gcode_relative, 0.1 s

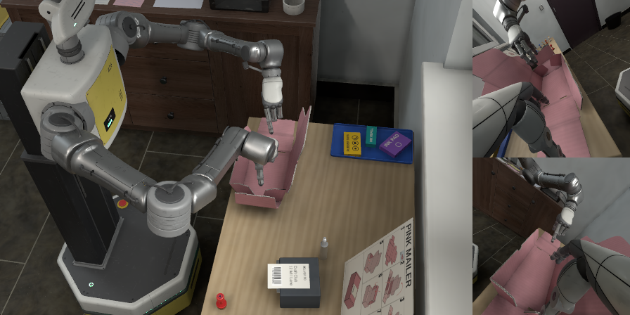R 581 -15 871, -2 -1 -100, 5 100 -1, 104, tips 9 -10 133, 26 112 135, 7 113 135, -11 43 71. L 558 259 799, 3 -6 -100, -23 97 -6, 71, tips 9 6 134, 16 -114 134, 7 -47 85, -11 -43 78. Base. Camera 806 -1146 2259, -17 63 -76, 98 19 -6

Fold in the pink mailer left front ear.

T2 G91 G1 X0.0 Y0.0 Z0.0 A0.0 B0.0 C0.0 S73.0
T2 M100 (middle) 0.5 -1.1 -2.0
T2 M100 (ring) -0.1 -0.4 -3.3
